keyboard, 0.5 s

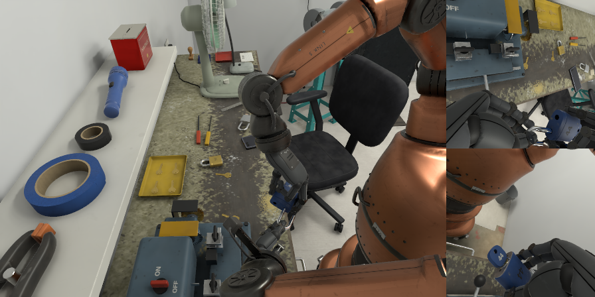R 88 463 379, -25 97 1, 78 20 -60, 38, tips 7 24 106, 21 74 107, 2 76 110, -8 34 56. L 75 477 309, 61 9 79, 40 -89 -20, 1, tips 13 -31 104, 19 -45 105, 4 -44 105, -8 -34 49. Camera 768, -4 66 75, 100 7 0

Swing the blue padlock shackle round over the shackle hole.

R> f1 k2 l4 x15 L> a1 f1 w1 i9 j16 x1 index 0 1 0 ring 0 -2 -1
